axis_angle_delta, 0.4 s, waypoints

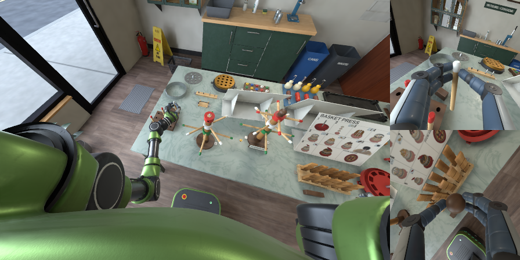R 269 -757 214, 51 -19 -84, -75 -57 -33, 28, tips 0 -23 145, 12 22 146, -12 22 146. L 672 280 192, 98 12 -14, 14 -98 14, 8, tips 0 14 145, 12 -11 147, -12 -10 147. Base. Camera 97 11 898, 49 10 -86, 20 -98 0

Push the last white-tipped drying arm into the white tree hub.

right position: 0.0 0.0 0.0; gripper: 1.3; thumb: 0.0 2.0 -0.7; index: 0.0 -1.5 -0.5; middle: 0.0 -1.6 -0.5
left position: 0.4 -6.3 2.2; rotation: -0.80 0.52 -0.30 39.2; gripper: 0.0; thumb: 0.0 -0.8 -0.3; index: 0.0 0.8 -0.3; middle: 0.0 0.7 -0.3
base: 0.0 0.0 0.0
